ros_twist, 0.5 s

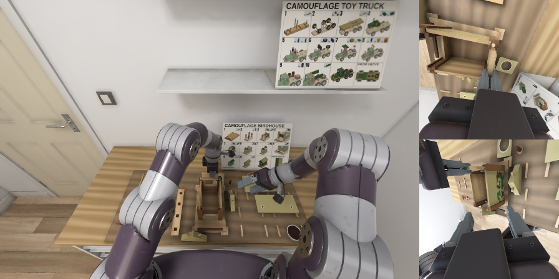R 390 -151 245, 9 67 -73, 10 -74 -67, 73. L 495 -4 186, -1 0 -100, 100 1 -1, 7. Base. Camera 26 0 867, 73 1 -69, 2 -100 0

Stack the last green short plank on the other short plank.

right_twist: {linear: {x: 0.000, y: 0.000, z: 0.000}, angular: {x: 0.00, y: 0.00, z: 0.00}}
right_gripper: {position: 0.073}
left_twist: {linear: {x: -0.002, y: 0.000, z: -0.011}, angular: {x: 0.00, y: 0.00, z: 0.00}}
left_gripper: {position: 0.000}
cmd_vel: {linear: {x: 0.000, y: 0.000}, angular: {z: 0.000}}
